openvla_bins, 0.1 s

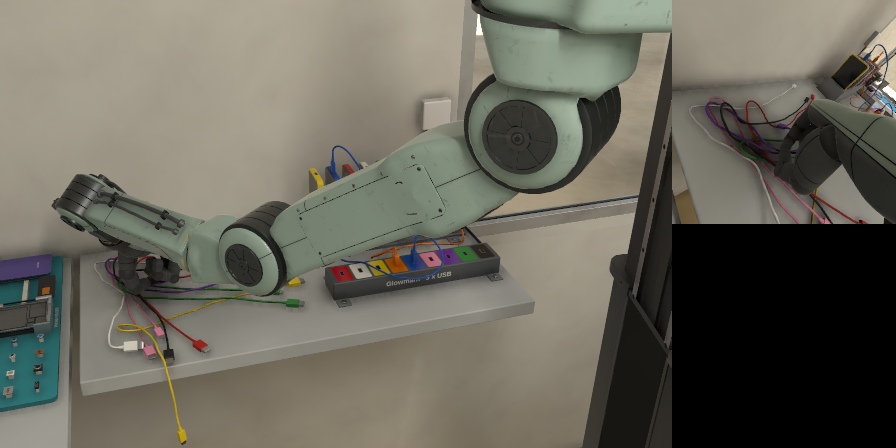R -329 115 1373, -11 85 52, 67 -32 67, 0, tips 23 49 128, 25 61 130, 8 54 75, -13 52 67. Camera 1612, -1 -88 -47

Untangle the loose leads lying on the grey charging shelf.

129 128 131 125 125 129 0 128 128 128 128 128 128 128 128 128 128 128 128
